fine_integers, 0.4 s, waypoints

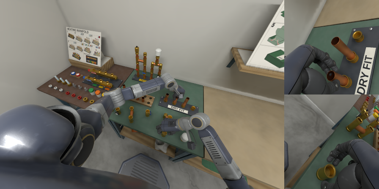R 330 -32 840, 0 0 -100, -14 99 0, 40, tips 15 19 124, 24 75 125, 6 75 125, -10 40 66, -21 39 59. L 592 -51 882, 1 -1 -100, -70 71 -2, 13, tips 16 -34 123, 24 -61 125, 6 -63 125, -10 -42 56, -22 -41 51. Base. Head 22 51. Camera 105 28 1445, 59 24 -77, 37 -93 0
32978,-3214,84023,2185,-31325,-25,4039,1470,1931,12391,2387,7476,12524,604,7463,12502,-982,4024,6569,-2147,3895,5949,59181,-5077,88200,-11908,28982,-265,1323,1557,-3352,12337,2445,-6089,12468,551,-6260,12475,-971,-4221,5588,-2198,-4136,5099,0,0,0,3809,8842

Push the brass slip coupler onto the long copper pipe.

32946,-3165,83623,2184,-31329,-23,4037,1480,1911,12392,2384,7482,12521,601,7469,12498,-985,4030,6506,-2126,3891,5954,59139,-5107,87058,-11895,28983,-264,0,1726,-4949,11723,2275,-5262,12186,630,-5460,12125,-984,-4164,5601,-2165,-4138,5094,-4,8,-2,3801,8841
